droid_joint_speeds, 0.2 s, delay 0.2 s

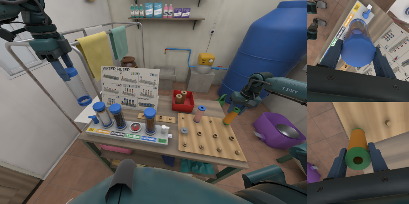R joints 88 84 -100 84 -89 78 -151, 395 -558 127, 1 0 -100, 50 87 1, 40. L joints 116 32 -100 69 -71 102 128, 541 217 377, 0 0 -100, 100 1 0, 57. Torso joints 465. Base. Head -13 42. Camera 112 -19 560, 72 -16 -67, -22 -98 0

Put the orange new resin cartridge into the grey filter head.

[0.21, -0.07, 0.29, 0.42, 0.01, 0.49, 0.49, 1.00, 0.00, 0.00, 0.00, 0.01, 0.00, 0.00, 0.00, 0.57, 0.000, 0.000, 0.000, 0.00, 0.00, 0.00]
